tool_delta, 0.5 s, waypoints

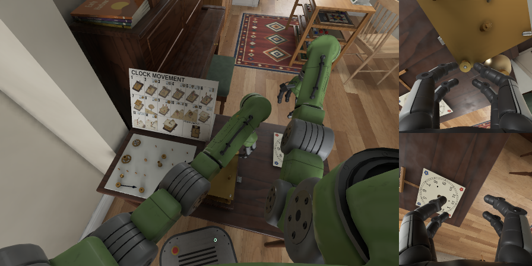R 381 550 510, 0 100 0, -21 0 98, 69, tips 18 -43 146, 18 43 147, -18 43 147, -18 -43 147. L 164 639 357, -1 100 0, -72 0 69, 28, tips 19 22 146, 18 -22 147, -18 -21 147, -18 22 146. Base. Camera 754, 0 82 57, 100 0 0

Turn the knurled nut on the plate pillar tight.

R500500500500500500501i500500500m500500500r500500500 L510516500500500371501t500501500i500500500m500500500r500499500 B500500501
